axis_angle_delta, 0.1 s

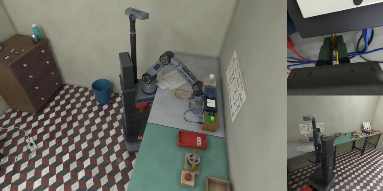R 405 -378 53, 22 -11 -97, -46 -89 0, 13. Base. Camera -320 -1351 1195, 17 70 -69, 97 -23 1

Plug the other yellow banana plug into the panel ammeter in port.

position: 0.3 -0.2 0.0; rotation: -0.58 -0.82 0.03 0.1; gripper: 0.0
base: 0.0 0.0 0.0
